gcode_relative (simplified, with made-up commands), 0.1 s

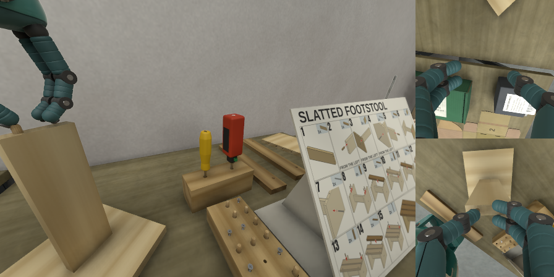R 371 215 1034, -4 2 -100, 94 -33 -4, 15, tips 0 -15 144, 12 18 146, -12 17 147. L 304 435 1021, 7 0 -100, -89 -46 -7, 61, tips 0 40 145, 12 -39 147, -12 -39 147. Base. Head 0 22. Camera 199 -1 1070, 93 0 -37, 0 -100 0

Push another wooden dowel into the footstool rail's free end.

T1 G91 G1 X1.5 Y-0.2 Z2.7 A0.0 B0.0 C0.0 S31.1
T2 G91 G1 X0.0 Y0.0 Z0.0 A0.0 B0.0 C0.0 S62.0
